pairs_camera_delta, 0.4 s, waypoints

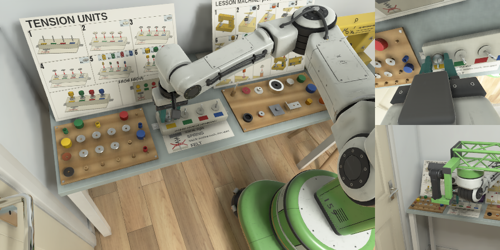R -61 -29 810, -12 54 83, 93 -23 28, 32. Base. Camera 704, 12 -54 -83

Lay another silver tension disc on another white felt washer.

position x=+0 y=-16 z=-31 | base forward=+0 left=+0 turn_left=+0.0
